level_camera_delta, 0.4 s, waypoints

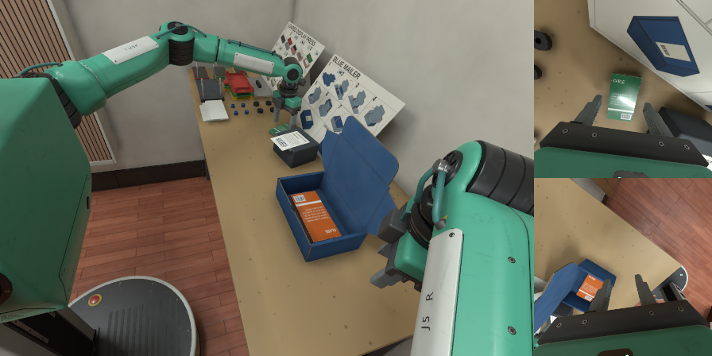R 213 357 202, -4 99 16, -47 12 -87, 44. L 111 532 900, 0 100 -1, 65 -1 -76, 77. Base. Camera 573, 6 68 73, 100 -8 0

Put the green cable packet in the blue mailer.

R500500500 L501532500499497501500 B500500500
